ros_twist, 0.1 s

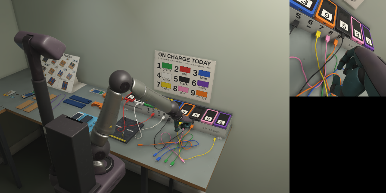R 503 -241 911, -1 -1 -100, 96 -28 -1, 6, tips 18 32 107, 18 62 108, 6 43 74, -10 41 66, -22 39 59. Base. Camera -619 -636 1802, 76 43 -49, 49 -87 0

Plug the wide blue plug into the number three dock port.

twist: {linear: {x: -0.116, y: 0.023, z: -0.002}, angular: {x: -0.03, y: 0.01, z: 1.12}}
gripper: {position: 0.005}
thumb: {thumb_x: 0.000, thumb_y: 0.000, thumb_z: 0.000}
index: {index_x: 0.000, index_y: 0.000, index_z: 0.000}
middle: {middle_x: 0.000, middle_y: 0.000, middle_z: 0.000}
ring: {ring_x: 0.000, ring_y: 0.000, ring_z: 0.000}
little: {little_x: 0.000, little_y: 0.000, little_z: 0.000}
cmd_vel: {linear: {x: 0.000, y: 0.000}, angular: {z: 0.00}}
